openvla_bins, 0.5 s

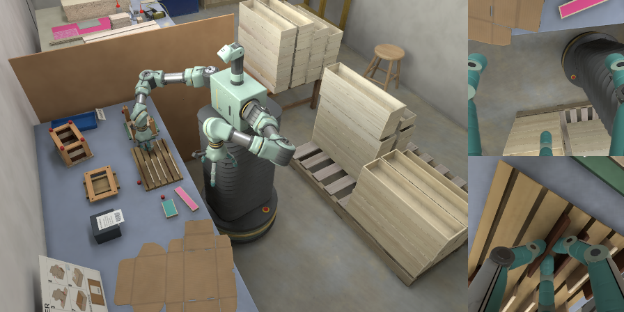R -498 -45 2009, 0 70 72, 91 -30 30, 10, tips 0 -8 147, 12 8 146, -13 9 146. L -72 57 1517, 0 70 72, -76 -47 45, 142, tips 0 82 147, 71 -41 147, -71 -41 147. Base. Camera 1444, 0 -70 -72

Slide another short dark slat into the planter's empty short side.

127 83 86 128 157 158 20 128 121 131 135 132 133 121 131 134 128 128 128 128 128 128 255 128 128 128 128 128 128 128 128 128 128 128 128
